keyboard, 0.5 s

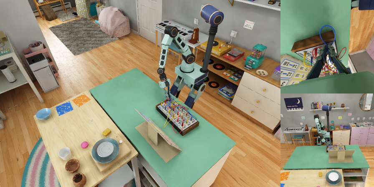R 207 1257 1259, 26 87 -43, 86 0 51, 7. Base. Camera 1342, -4 68 73, 100 6 0

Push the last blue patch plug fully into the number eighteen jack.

> a1 f8 x7
